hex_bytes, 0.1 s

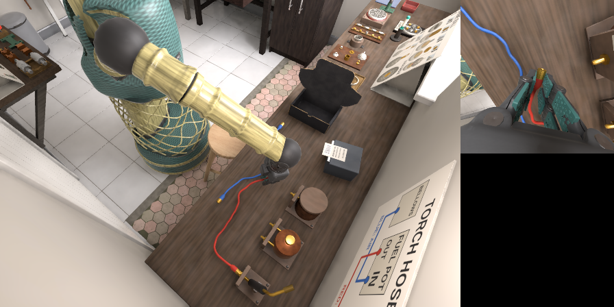R 129 827 380, -8 99 12, 21 14 -97, 15. Base. Camera 889, -1 86 51, 100 2 0

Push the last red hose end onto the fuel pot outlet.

7BE84F7DB7A180F8BCFF7800800800
